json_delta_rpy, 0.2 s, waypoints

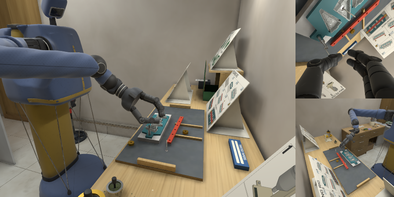R 817 -264 130, 83 7 -55, 37 68 64, 13, tips 0 -18 177, 15 17 178, -15 17 178. Base. Camera 994 -902 428, -31 90 -31, 95 32 -2

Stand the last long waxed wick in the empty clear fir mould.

{"arm": {"position": {"x": 20.3, "y": -46.9, "z": -11.9}, "rotation": {"roll": 0.1, "pitch": 0.0, "yaw": -3.5}, "thumb": {"thumb_x": 0.0, "thumb_y": 0.1, "thumb_z": 0.1}, "index": {"index_x": 0.0, "index_y": -0.4, "index_z": 0.8}, "middle": {"middle_x": 0.0, "middle_y": -0.2, "middle_z": 0.1}}, "base": {"forward": 0.0, "left": -0.1, "turn_left": 0.0}}
